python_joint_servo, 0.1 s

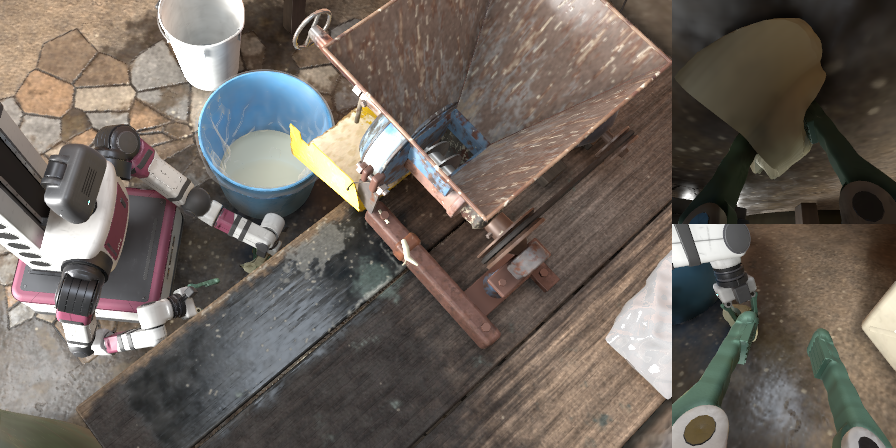R joints -14 16 135 -138 60 -10, 377 -115 244, 77 47 -44, 42 -88 -21, 51. L joints 44 -9 37 14 -83 -94, 484 66 20, -14 -25 -96, 93 -35 -4, 22. Torso joints 59. Camera 593 -555 2141, 6 34 -94, 99 8 9
right.servo_j([-0.251, 0.271, 2.361, -2.411, 1.045, -0.169])
right.gripper.move(0.051)
left.servo_j([0.776, -0.159, 0.652, 0.244, -1.444, -1.648])
left.gripper.move(0.022)
torso.move(0.059)

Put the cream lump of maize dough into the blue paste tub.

left.servo_j([0.774, -0.160, 0.661, 0.242, -1.451, -1.647])
left.gripper.move(0.019)
